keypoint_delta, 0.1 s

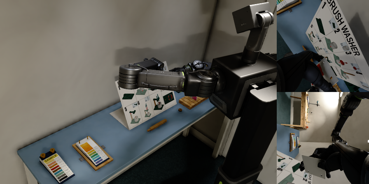R 229 869 1359, -89 46 5, -29 -46 -84, 0, tips 12 34 104, 20 45 105, 5 44 106, -9 36 47, -18 36 43. L 179 888 1373, 44 44 78, 36 -88 30, 81, tips 13 11 103, 20 -90 104, 5 -89 105, -8 -34 55, -17 -33 50. Base. Camera 1157, 5 58 81, 100 -8 0

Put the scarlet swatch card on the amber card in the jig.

R500500500t500510496i499496499m499494497r500500500l500500500 L503495504498511499494508493t500501500i500500500m500501500l500500500 B500500500
